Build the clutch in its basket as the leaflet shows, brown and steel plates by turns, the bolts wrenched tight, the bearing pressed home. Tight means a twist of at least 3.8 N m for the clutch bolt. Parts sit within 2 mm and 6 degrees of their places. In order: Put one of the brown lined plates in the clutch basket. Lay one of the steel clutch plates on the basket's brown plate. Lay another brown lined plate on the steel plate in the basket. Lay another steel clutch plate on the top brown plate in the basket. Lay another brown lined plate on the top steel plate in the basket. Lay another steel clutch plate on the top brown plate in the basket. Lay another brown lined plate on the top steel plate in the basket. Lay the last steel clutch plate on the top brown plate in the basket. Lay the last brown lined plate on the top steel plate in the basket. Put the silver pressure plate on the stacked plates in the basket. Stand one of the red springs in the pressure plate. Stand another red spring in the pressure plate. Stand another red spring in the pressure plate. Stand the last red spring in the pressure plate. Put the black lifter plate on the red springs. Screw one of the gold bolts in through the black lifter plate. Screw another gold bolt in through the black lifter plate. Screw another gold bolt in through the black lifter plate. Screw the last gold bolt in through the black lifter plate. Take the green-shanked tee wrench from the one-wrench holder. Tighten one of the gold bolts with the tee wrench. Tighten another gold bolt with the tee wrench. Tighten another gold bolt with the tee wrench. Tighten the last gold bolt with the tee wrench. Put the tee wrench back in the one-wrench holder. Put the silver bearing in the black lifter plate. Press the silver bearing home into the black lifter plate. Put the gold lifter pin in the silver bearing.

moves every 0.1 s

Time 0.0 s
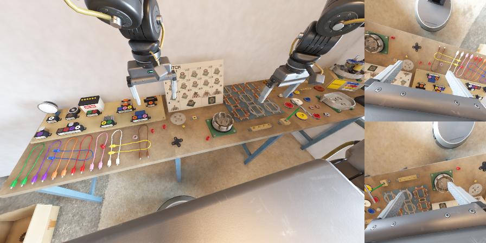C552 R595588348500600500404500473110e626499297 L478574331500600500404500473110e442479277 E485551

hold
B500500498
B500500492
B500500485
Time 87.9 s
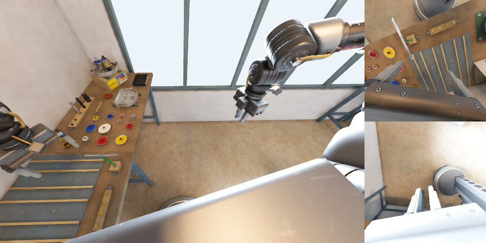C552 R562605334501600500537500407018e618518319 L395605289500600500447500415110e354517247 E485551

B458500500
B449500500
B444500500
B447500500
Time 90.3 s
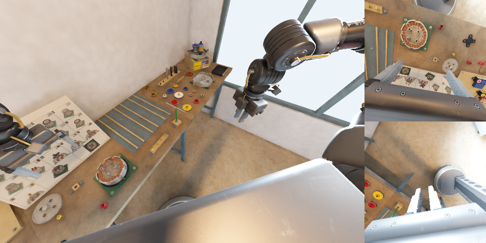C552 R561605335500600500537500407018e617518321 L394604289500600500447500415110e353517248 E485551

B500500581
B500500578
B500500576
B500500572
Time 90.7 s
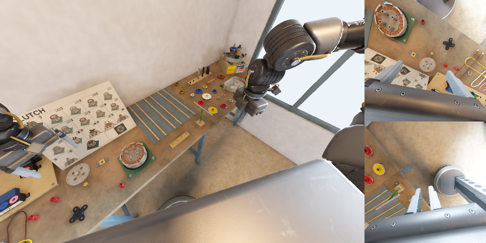C552 R561605335501600500537500407018e618518321 L394605289500600500447500415110e353517248 E485551

B500500568
B500500562
B500500558
B500500551
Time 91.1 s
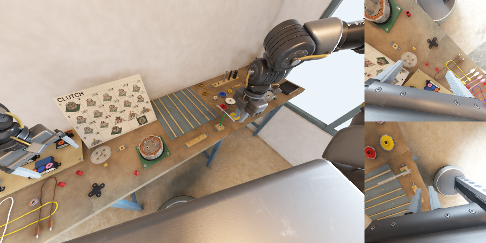C552 R561605335501600500537500407018e618518321 L394605289500600500447500415110e353517248 E485551

B500500544
R501500499 L501499501 B500500537
B500500529
B500500521
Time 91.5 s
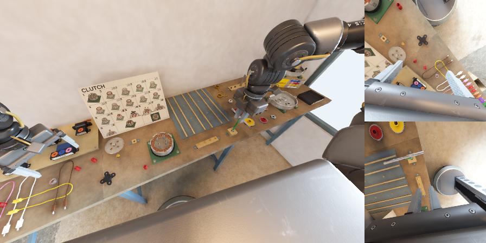C552 R561605334501600500537500407018e618518321 L394604290500600500447500415110e354517248 E485551

R501500500 L501500500 B500500513
R502500500 L501500501
hold
R501500500 L501500500
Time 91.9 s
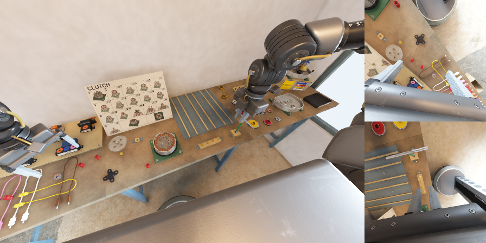C552 R562605334500600500537500407018e618518321 L395604290500600500447500415110e354517249 E485551

hold
hold
L500501501500499500460
L501506506500497500460
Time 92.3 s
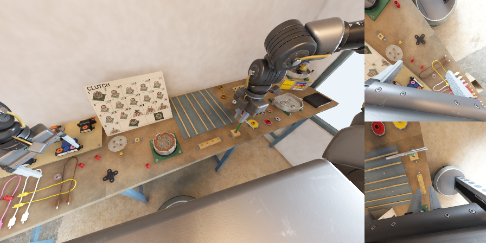C552 R562605334500600500537500407018e618518321 L395605290500600500447500415110e354517249 E485551

L504512513500493500460
L507523523500487500500
L509532532500482500460
L510538538500479500460
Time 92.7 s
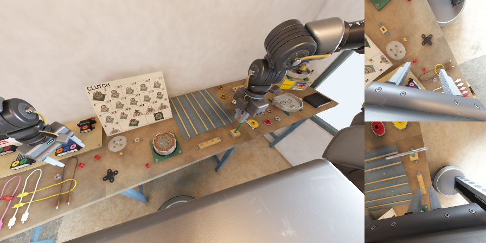C552 R561605335500600500537500407018e618518321 L397614299500600499463499407065e357522260 E485551

L510539539501478500467
L510539539501478500500e517524538
L510539539501477500500e521524538
L510538539501477500500
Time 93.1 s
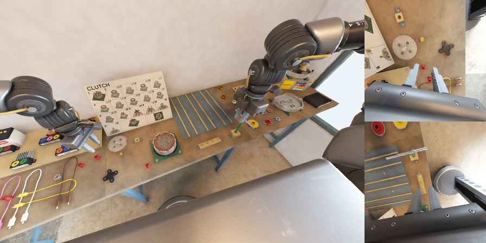C552 R561605334501600500537500407018e618518321 L402631316500600499495499400032e365532278 E485551

L511539539501478500500
L510538538501478500500
L509535535501480500500
L507527527501484500500
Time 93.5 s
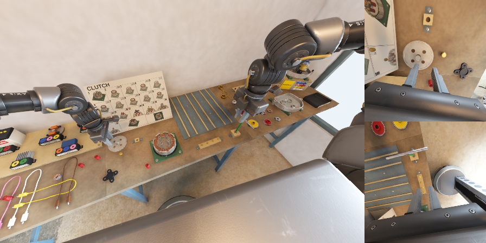C552 R561605334500600500537500407018e618518321 L406647332500600499527499404032e374545290 E485551

L505517518501490500500
L502508509501495500500
hold
hold
